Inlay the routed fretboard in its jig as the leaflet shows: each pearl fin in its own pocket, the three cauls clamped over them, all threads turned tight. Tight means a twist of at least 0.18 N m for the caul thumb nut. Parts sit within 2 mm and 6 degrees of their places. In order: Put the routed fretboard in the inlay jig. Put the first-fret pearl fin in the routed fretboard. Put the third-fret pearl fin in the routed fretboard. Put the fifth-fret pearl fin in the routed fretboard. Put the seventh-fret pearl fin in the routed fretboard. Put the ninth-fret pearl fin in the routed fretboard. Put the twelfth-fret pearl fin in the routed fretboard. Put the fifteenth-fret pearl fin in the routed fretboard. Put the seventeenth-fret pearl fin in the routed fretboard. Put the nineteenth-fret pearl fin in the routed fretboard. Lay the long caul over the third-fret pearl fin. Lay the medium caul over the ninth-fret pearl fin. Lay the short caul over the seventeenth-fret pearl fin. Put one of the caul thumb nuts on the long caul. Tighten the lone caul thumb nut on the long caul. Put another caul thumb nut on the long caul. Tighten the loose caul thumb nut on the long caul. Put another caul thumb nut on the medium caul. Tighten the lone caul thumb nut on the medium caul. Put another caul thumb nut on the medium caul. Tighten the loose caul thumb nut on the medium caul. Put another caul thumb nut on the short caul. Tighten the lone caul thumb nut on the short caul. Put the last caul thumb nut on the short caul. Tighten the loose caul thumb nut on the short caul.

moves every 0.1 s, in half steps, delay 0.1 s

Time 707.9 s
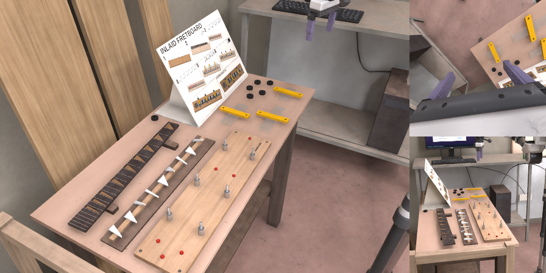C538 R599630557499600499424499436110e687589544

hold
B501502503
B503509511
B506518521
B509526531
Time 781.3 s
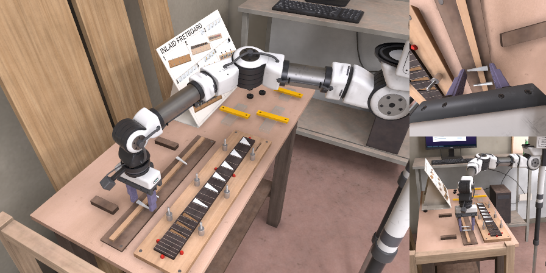C538 R454685411501600499414501552053e525612464

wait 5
R500500500500500500494
hold
hold
R500480500
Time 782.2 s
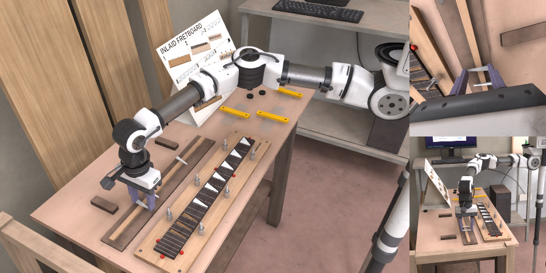C538 R454685411501600499414501552044e525612464

R505460498
R529440488
R557436476500498500500
R588456465e520450534
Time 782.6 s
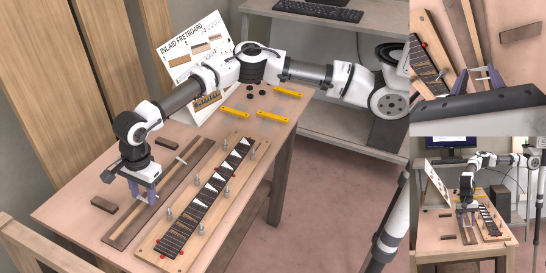C538 R456678409501600499414501552044e526608466

R609488456
R610520454499498497500
R597538460
R562544476
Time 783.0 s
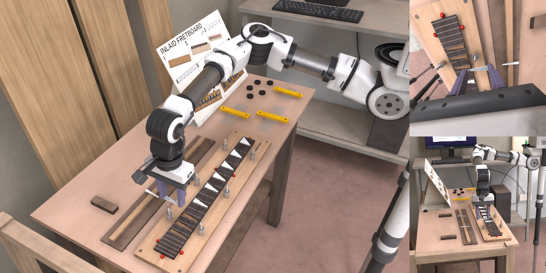C538 R477673401500600499414500550044e531600473

R526538489
R506526496
R501512498
R500504500
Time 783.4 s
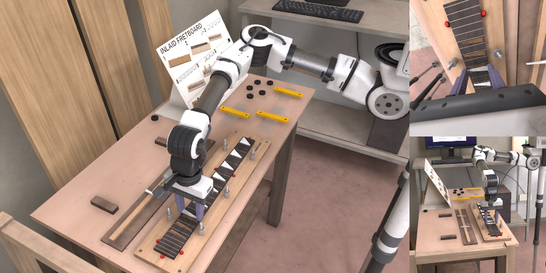C538 R486681398501600499414501550044e530602474

hold
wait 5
R500502500
R500506500
R500506500500498500500
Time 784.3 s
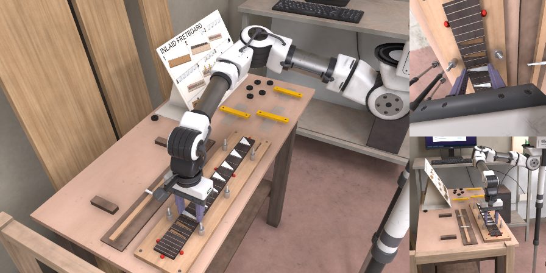C538 R486682398501600499414501550044e530602474

R500504500
R500504500
hold
R500502500
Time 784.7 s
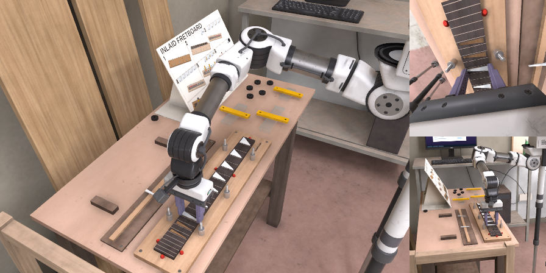C538 R486683398501600499413501550044e530603474

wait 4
R500500500500500500510
R500500500500500500509
hold
hold
hold
